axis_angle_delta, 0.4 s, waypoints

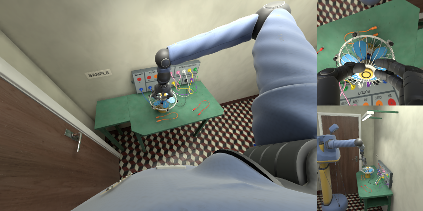R 664 -165 230, 23 -4 -97, 28 96 3, 21, tips 0 -23 159, 15 21 160, -15 22 161. Base. Head -12 53. Camera 130 -23 855, 59 -13 -80, -22 -98 0

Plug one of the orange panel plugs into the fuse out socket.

position: -8.2 5.4 -5.8; rotation: -0.15 -0.79 -0.59 4.9; thumb: 0.0 0.0 0.0; index: 0.0 0.0 0.0; middle: 0.0 0.0 0.0
base: 0.0 0.0 0.0
